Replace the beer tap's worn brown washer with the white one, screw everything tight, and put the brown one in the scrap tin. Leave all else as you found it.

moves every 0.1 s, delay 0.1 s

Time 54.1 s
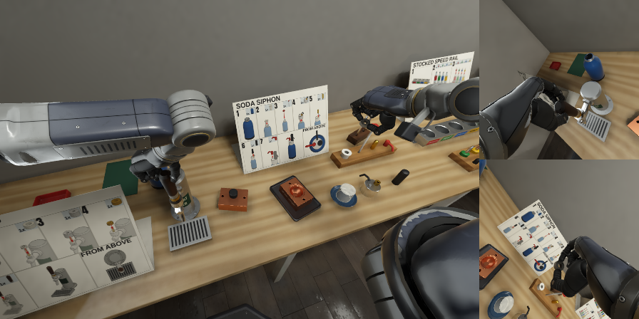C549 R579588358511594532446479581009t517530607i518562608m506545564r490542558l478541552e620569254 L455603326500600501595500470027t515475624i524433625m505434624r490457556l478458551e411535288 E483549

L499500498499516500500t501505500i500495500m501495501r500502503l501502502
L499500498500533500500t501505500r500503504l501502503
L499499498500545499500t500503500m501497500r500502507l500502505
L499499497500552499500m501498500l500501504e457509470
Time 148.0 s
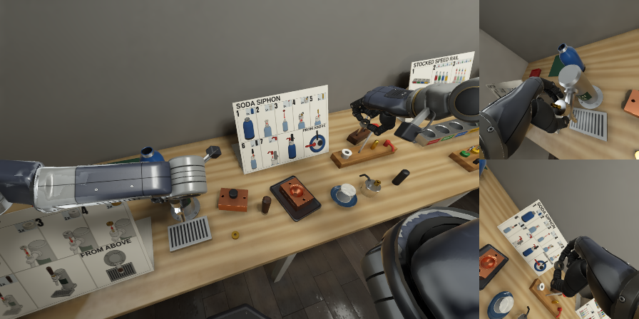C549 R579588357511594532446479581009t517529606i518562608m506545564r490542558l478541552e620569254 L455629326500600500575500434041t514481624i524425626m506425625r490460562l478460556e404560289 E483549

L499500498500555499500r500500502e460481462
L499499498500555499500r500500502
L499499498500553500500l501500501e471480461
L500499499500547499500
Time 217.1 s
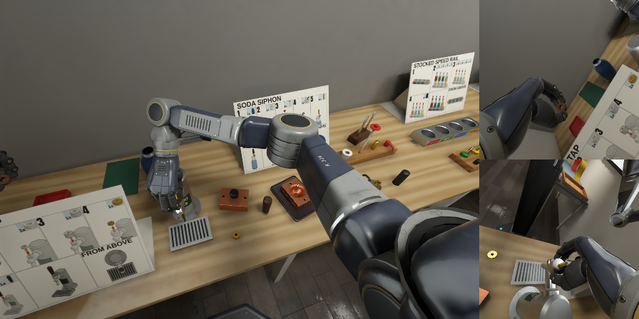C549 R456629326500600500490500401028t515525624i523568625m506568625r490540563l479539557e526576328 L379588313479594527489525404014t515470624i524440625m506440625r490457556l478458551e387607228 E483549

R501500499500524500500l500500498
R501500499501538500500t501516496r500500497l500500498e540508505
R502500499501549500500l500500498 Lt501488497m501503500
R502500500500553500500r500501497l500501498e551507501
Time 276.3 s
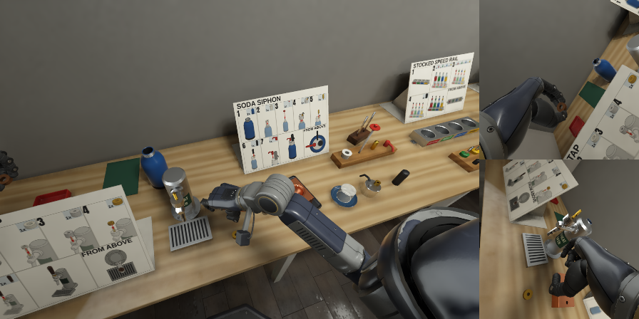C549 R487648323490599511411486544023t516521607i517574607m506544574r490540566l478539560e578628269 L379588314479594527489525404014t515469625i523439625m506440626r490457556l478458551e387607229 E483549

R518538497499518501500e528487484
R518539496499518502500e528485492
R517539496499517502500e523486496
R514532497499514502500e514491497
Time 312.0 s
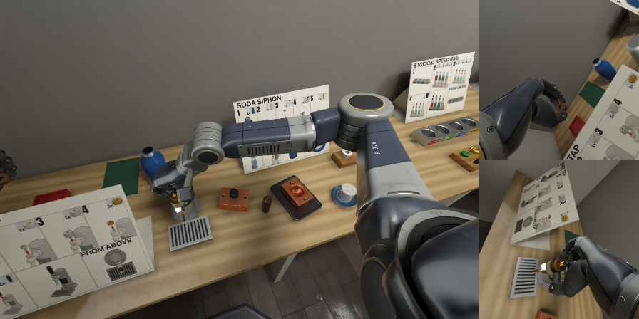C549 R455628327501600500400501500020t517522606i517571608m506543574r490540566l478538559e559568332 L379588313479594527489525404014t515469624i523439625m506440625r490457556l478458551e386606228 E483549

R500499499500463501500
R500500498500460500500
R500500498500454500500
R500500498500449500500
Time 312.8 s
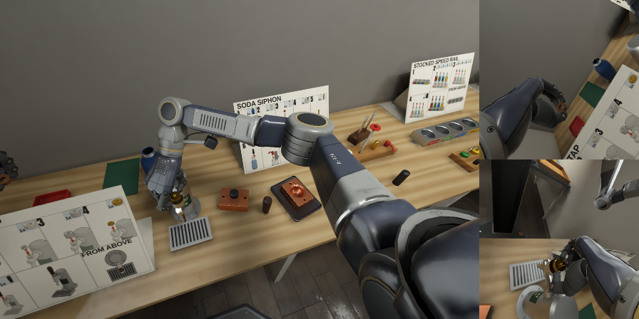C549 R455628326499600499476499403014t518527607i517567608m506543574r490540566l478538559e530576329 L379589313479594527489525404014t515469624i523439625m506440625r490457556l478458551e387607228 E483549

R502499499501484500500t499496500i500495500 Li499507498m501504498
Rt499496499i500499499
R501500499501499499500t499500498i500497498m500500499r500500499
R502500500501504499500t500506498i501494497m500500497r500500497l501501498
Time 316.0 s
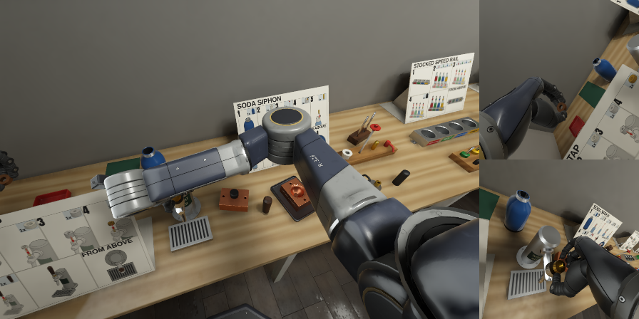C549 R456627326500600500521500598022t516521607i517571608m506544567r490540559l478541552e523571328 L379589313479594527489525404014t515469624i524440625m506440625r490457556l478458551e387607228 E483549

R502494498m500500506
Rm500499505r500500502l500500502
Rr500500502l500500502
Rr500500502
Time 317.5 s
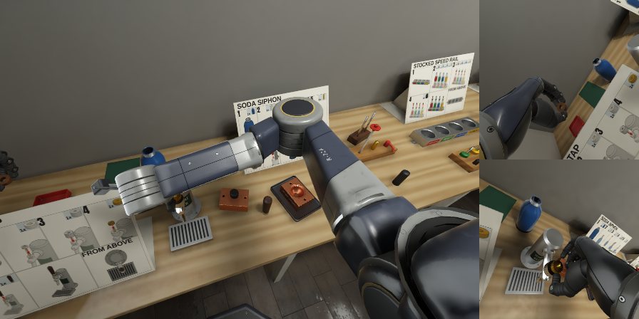C549 R456626327500600500495500600022t516521607i517573608m506543574r490540566l479539560e528568330 L379589313479594527489525404014t515469624i524440625m506440625r490457556l478458551e387607228 E483549

R502500499500450500500e549490506
R502499499500450500500
R502499499499453500500e544492500
R501500499499455500500e533485498 Le499501502
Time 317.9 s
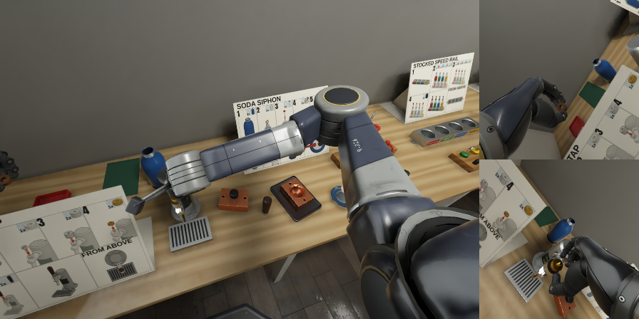C549 R457626326501600500424501564022t516521607i517573608m506543574r490540566l479539560e551562333 L379588313479594527489525404014t515469624i524440625m506440625r490457556l478458551e387607228 E483549

R500499499499460501500e523484497 Le501500502
R501498500499465501500
R501499500500467501500
R500499500500467501500
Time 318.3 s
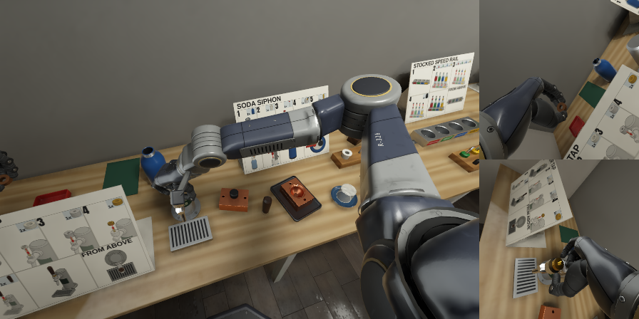C549 R457626326501600500402501520022t516521607i517573608m506543574r490540566l479539560e558558332 L379589313479594527489525404014t515469624i524440625m506440625r490457556l478458551e387607229 E483549

R501499500499467501500
R501499499499467501500e496540498
R501500499500463500500
R501501499500457500500
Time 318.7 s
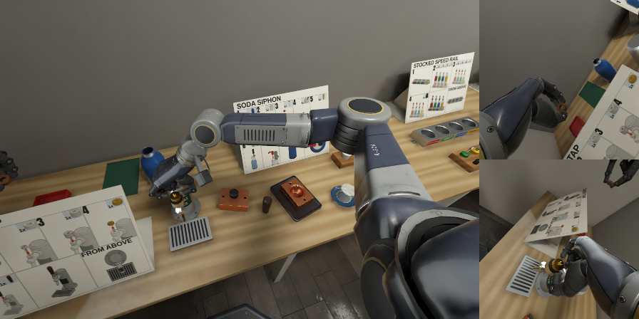C549 R456626326500600500404500471022t516521607i517573608m506543574r490540566l479539560e558569331 L379588313479594527489525404014t515469624i524440625m506440625r490457556l478458551e387607229 E483549

R501499499500457500500
R501499498500463500500
R501500498503473504500
R501500498506483511500
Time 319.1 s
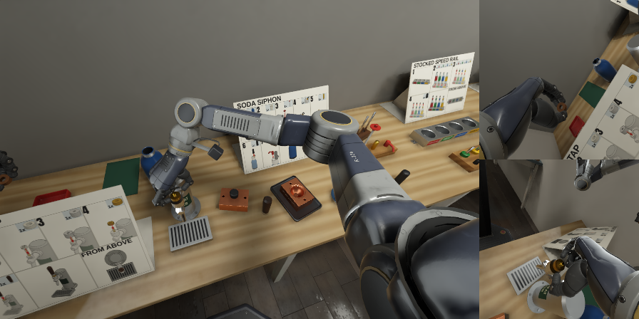C549 R456626326497600501439499420022t516521607i517573608m506543574r490540566l479539560e546576331 L379588313479594527489525404014t515469624i524440625m506440625r490457556l478458551e387607228 E483549

R502500499509489516500
R502501499510491519500e522513496
R501502499510491520500
R501502498509491520500
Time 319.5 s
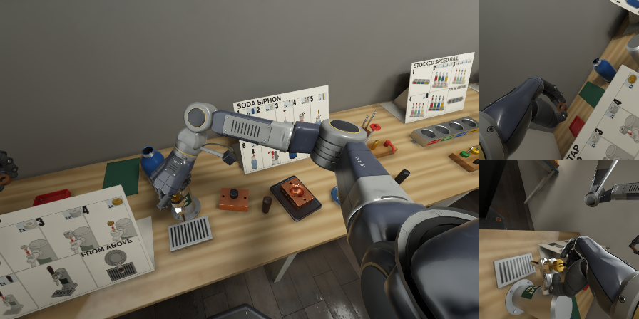C549 R455626326470595512453497412022t516521607i517573608m506543574r490540566l479539560e554583329 L379588313479594527489525404014t515469624i524440625m506440625r490457556l478458551e387607229 E483549

R500502498509490520500
R500502499510490520500
R501502499510491520500
R502502499510491520500e516525483
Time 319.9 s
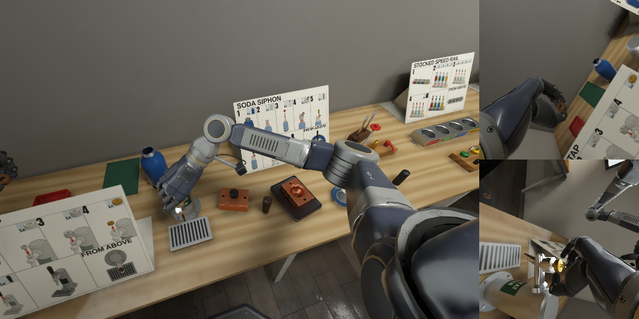C549 R454627326441579519467498405022t516521607i517573608m506543574r490540566l479539560e563594323 L379588313479594527489525404014t515469624i524440625m506440625r490457556l478458551e387607229 E483549

R502503499508491520500m500501501
R502503499506491519500
R501503500504493514500
hold
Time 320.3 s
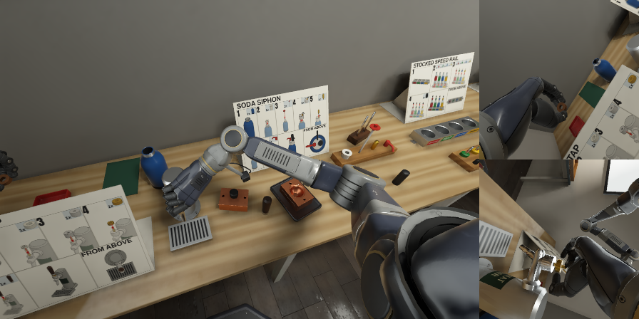C549 R453627326420558517480500402023t516521607i517573608m506544574r490540566l479539560e566605316 L379588313479594527489525404014t515469624i524440625m506440625r490457556l478458551e387607229 E483549

hold
Rm499499501
hold
Rt501509500i501491500m500499501
R501501501t501512500i501488500
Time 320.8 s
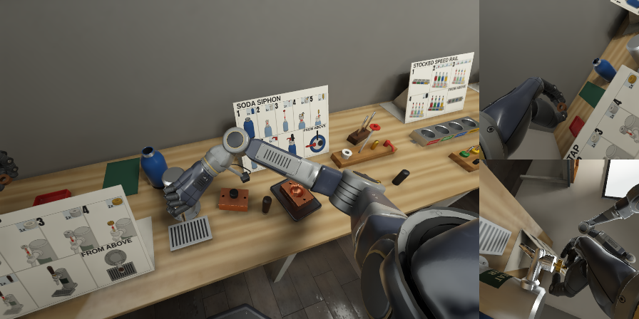C549 R453627326420557517480500402020t517523607i517571608m506544574r490540566l479539560e566605315 L379588314479594527489525404014t515469624i524440625m506440625r490457556l478458551e387607229 E483549

R500502501i501488500
R500502500499501499500t500498500i500497500
Rt501505496i502490494m500500499r500500499l500500499
Rt502517490i504481487m500500497r500500497l500500497
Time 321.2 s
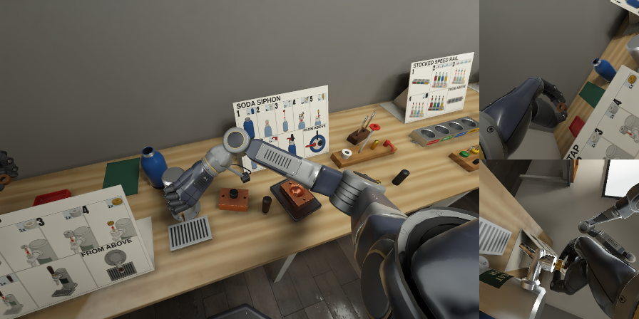C549 R453627327420557517480500402013t517526607i517564609m506543574r490540566l479539560e566605315 L379588314479594527489525404014t515469624i524440625m506440625r490457556l478458551e387607229 E483549

R500501501500501500500t503526486i506476482m500500497
Ri505477484m500500497r500500497l501500497
R501501500500501499500t503527485i505473483m500500497r500500497l501501497
Rm500500497r500500497
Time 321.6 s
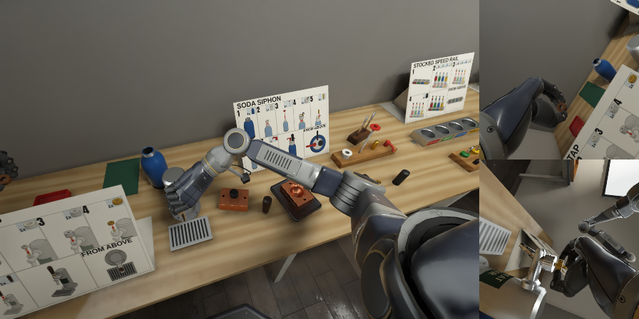C549 R453627327420557518479500402011t517528607i518563607m506544569r490540562l479539556e567605315 L379588314479594527489525404014t515469624i524440625m506440625r490457556l478458551e387607229 E483549

Rt504527484i506473482m500500497r500500497l500500498
R500501500500501500500m500500497r500500497l500500498
R500501500500505500500
R500501500500511500500m500500497r500501498l500501498e510502495
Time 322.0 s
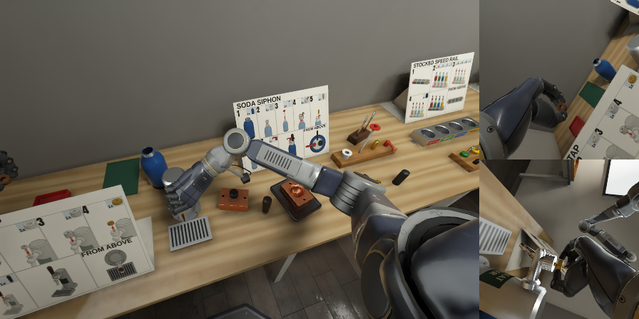C549 R453627327420557520476500403010t517529607i518564608m506544566r491540558l479540553e567606314 L379588313479594527489525404014t515469624i524440625m506440625r490457556l478458551e387607229 E483549

R500501500500516499500
R500501500500517499500
R500501500500517500500m500501499r499501499l500501499
R500501500500517500500
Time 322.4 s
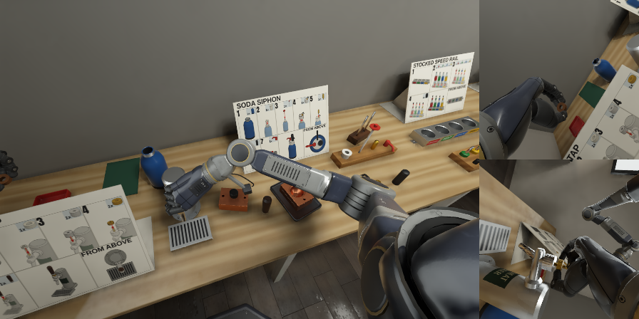C549 R453627328427558538454501411010t517529607i518564608m506544563r490541557l479541551e572607311 L379588314479594527489525404014t515469624i524440625m506440625r490457556l478458551e387607229 E483549

R501501500499517500500
R501501499500517500500r500502499e507499496
R501501499500517500500
R501501499500517500500
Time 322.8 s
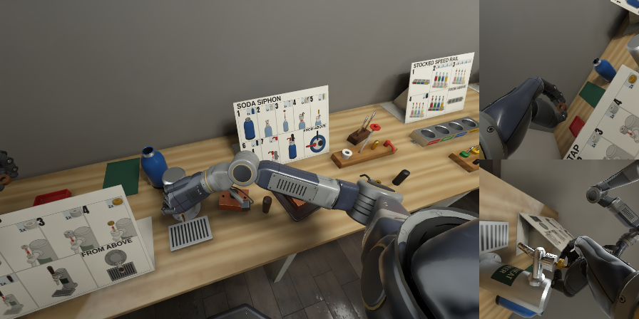C549 R453627328437558552437501423010t516529607i518564607m506545563r490542556l478542551e575607310 L379588314479594527489525404014t515469624i524440625m506440625r490457556l478458551e387607229 E483549

R501500499500514500500
hold
Rt506527481i505473484
hold
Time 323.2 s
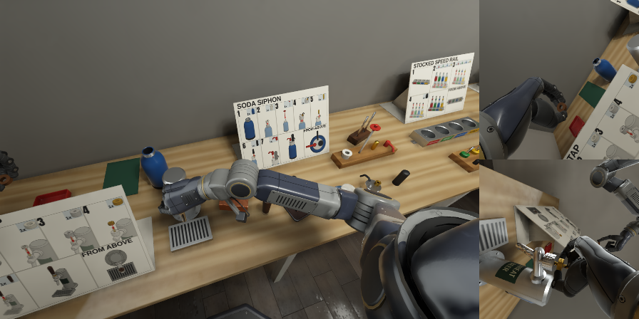C549 R453627329445558560426500433009t516530607i518563607m506545563r490543556l478542551e575611307 L379589313479594527489525404014t515469624i524440625m506440625r490457556l478458551e387607229 E483549

Rt505525483
Rt505523488i504475487
Rt504514498i501486502m500497510
Rt501495514i500512518m499506540r500499502l500500501
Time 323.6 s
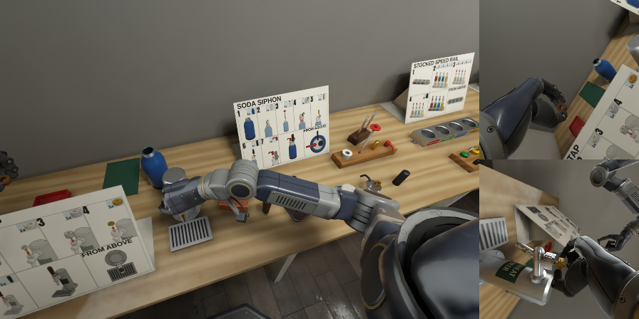C549 R453627329445558561426500433009t516530608i518563608m506544563r490543556l478542551e574611306 L379589313479594527489525404014t515469624i524440625m506440625r490457556l478458551e387607228 E483549

Rt499471517i502534516m499540558r500499504l501499503
Rt496465512i506542507m499558553r500497507l501498506 Lt502489497m500503499
R498507506500501499500t500469503i504527499m501554529r500498507l501498507
Rt500484498i503508499m501534508r500499505
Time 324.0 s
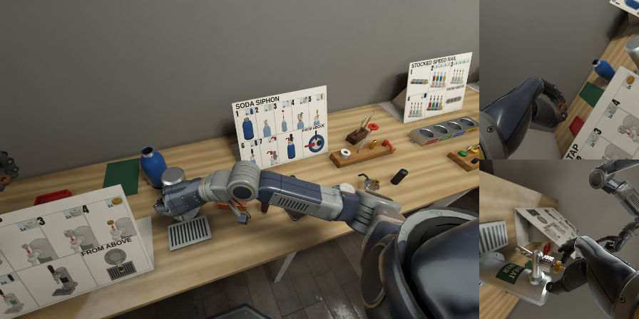C548 R453627329445557561426500433087t514496625i522603625m505591626r490540563l479539557e573611307 L378588314479594527489525404014t515469624i524440625m506440625r490457556l478458551e386607230 E483549

Rt501492498i501503499m501516499l500500502
Rr500500502l500500501
hold
R503492497m500501500
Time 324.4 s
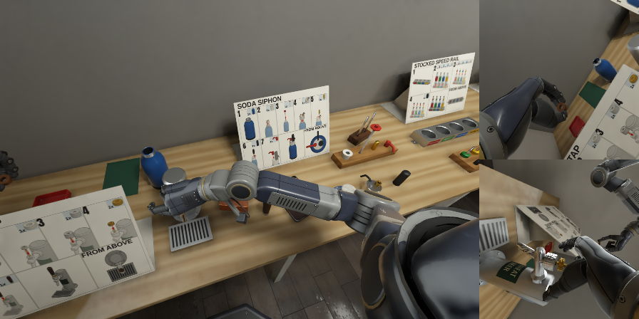C549 R454628328445558561426500433096t515488623i523606624m506607625r490540566l479539559e574611306 L379588313479594527489525404014t515469624i524440625m506440625r490457556l478458551e387607229 E483549

R501484500
R500476501
R500472500
R504473499499501500500
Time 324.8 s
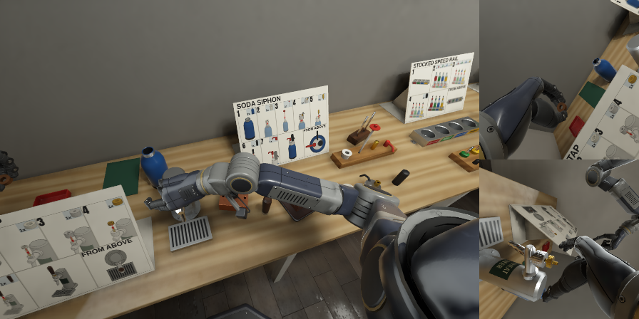C549 R454620328445558561426500433096t515488623i523606624m506607625r490540566l479539559e574609308 L379589314479594527489525404014t515469624i524440625m506440625r490457556l478458551e387607229 E483549

R509476500497502499500
R516483502493504497500t500508501i501488501m500491500e507487508
R523493505488507496500t500512501i501484501m500488500e512490502
R528501507486509495500t500512501i500486501m500488500
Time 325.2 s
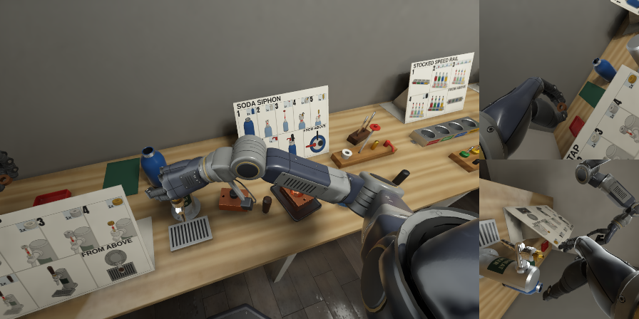C549 R459611329450564558423497437093t515492624i524598625m506601625r490540566l479539559e574604313 L379588313479594527489525404014t515469624i524440625m506440625r490457556l478458551e387607229 E483549

R530505507485510494500t500513500i500488500m500488500
R531506507485510494500t500513500i500488500m500488500
R531507507485509495500t500512500i500490500m500488500
R533510508485509494500t500505500i500495500m500495500
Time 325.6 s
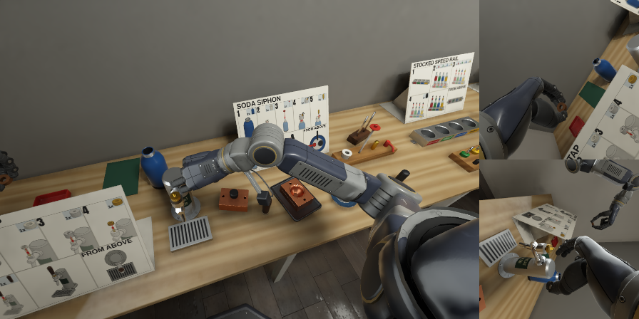C549 R472614332464580548414491450060t515509624i524581625m506585625r490540566l479539559e581603310 L379588313479594527489525404014t515469624i524440625m506440625r490457556l478458551e387607229 E483549

R536514509485509494500t500504500m500495500e517498488
R538518510485509494500t500503500m500496500e519500485
R540522510485510495500t500504500i500497500m500497500e517503481
R540524509487512495500t501517498i499491499m500492498r500500498l500500498e517506477
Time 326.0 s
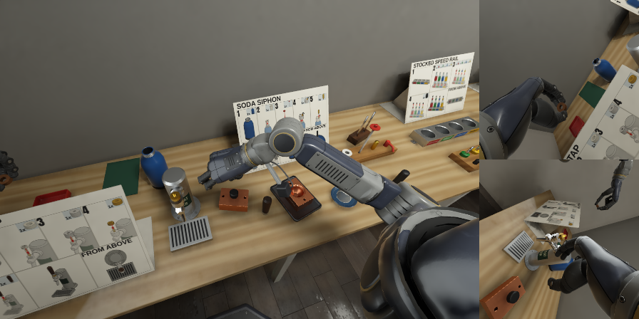C549 R490623336478593530406488467048t515515624i524577625m506578625r490540566l479539559e590603301 L379588313479594527489525404014t515469624i524440625m506440625r490457556l478458551e387607229 E483549

R539525508491514496500t500505500i500497500m500497500r500500499l501500500e516508473
R539527507493516497500t500497500i500503500m500501500r500500501l500500501e514510469
R540529508493517497500m500504501r500500501l500500501e512510468
R540530509493516497500e509509470
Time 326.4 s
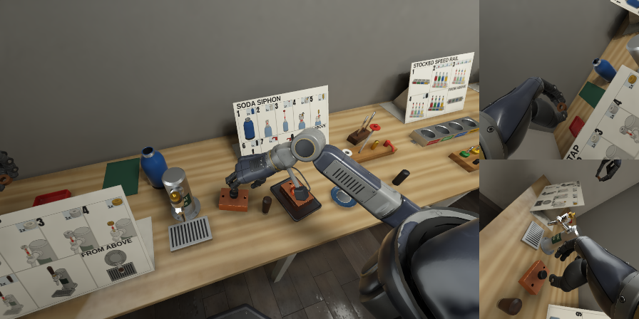C549 R505634340487597523401490488042t515519624i524576625m506576625r490540566l479539559e596606291 L379588313479594527489525404014t515469624i524440625m506440625r490457556l478458551e387607229 E483549

R539531508494515497500e507508473
R533527507495513497500e504506478
R525519505496509498500
R515511502498505498500
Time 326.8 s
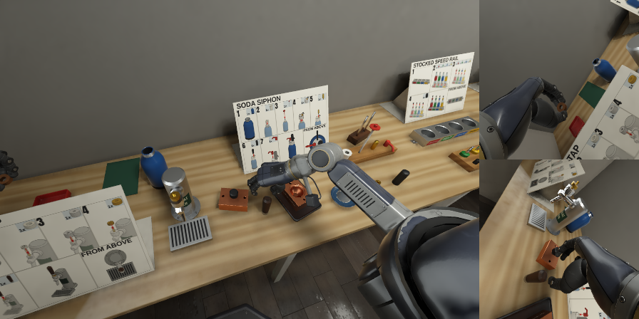C549 R522647343495599515401493511047t515516624i524577625m506578625r490540566l479539560e599611277 L379588314479594527489525404014t515469624i524440625m506440625r490457556l478458551e387607229 E483549

R506505500
hold
R500499500500500500500
R500499499
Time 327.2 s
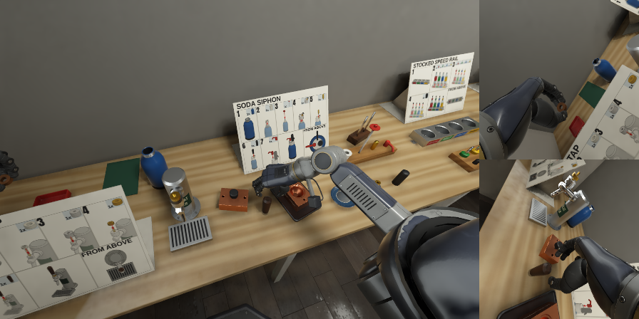C549 R524649344496599515401495513047t515516624i524577625m506578625r490540566l479539560e599611276 L379589314479594527489525404014t515469624i524440625m506440625r490457556l478458551e387607229 E483549

hold
hold
R499499499
hold
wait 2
